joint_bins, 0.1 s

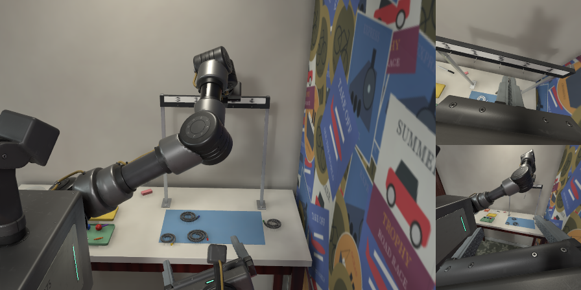R joints 73 34 -25 117 -58 35 -99, 412 -70 407, -23 97 -11, 93 25 26, 110. L joints 116 -3 61 85 69 21 77, 440 679 427, 0 75 -66, 100 0 0, 3. Torso joints 598. Camera 442 -674 882, -1 91 -41, 100 2 1

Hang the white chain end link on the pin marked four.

128 128 128 128 128 128 128 255 131 131 136 108 127 137 143 0 128
